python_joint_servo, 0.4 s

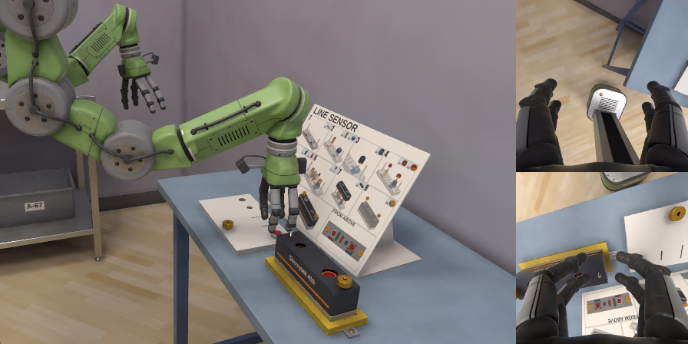R joints 19 -3 49 69 116 152 23, 490 -336 114, 1 -1 -100, 26 96 0, 40, tips 18 -28 146, 18 28 147, -18 28 146, -18 -28 146. L joints 31 -36 82 77 125 156 -165, 406 337 191, 19 -10 -98, 28 -95 15, 126, tips 18 74 147, 18 -74 147, -18 -74 147, -18 74 147. Torso joints 822. Base. Camera -13 -1125 598, 46 80 -38, 88 -47 6
right.servo_j([0.324, -0.056, 0.861, 1.206, 2.024, 2.659, 0.398])
right.gripper.move(0.040)
right.move_thumb(0.018, -0.028, 0.146)
right.move_index(0.018, 0.028, 0.147)
right.move_middle(-0.018, 0.028, 0.146)
right.move_ring(-0.018, -0.028, 0.146)
left.servo_j([0.536, -0.637, 1.439, 1.344, 2.175, 2.725, -2.876])
left.gripper.move(0.126)
left.move_thumb(0.018, 0.074, 0.147)
left.move_index(0.018, -0.074, 0.147)
left.move_middle(-0.018, -0.074, 0.147)
left.move_ring(-0.018, 0.074, 0.147)
torso.move(0.822)
base.move(0.000, 0.000, 0.000)

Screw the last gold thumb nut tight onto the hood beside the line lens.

right.servo_j([0.096, -0.214, 0.970, 1.234, 2.056, 2.631, 0.061])
right.gripper.move(0.041)
right.move_ring(-0.018, -0.027, 0.146)
left.servo_j([0.537, -0.636, 1.438, 1.344, 2.176, 2.725, -2.876])
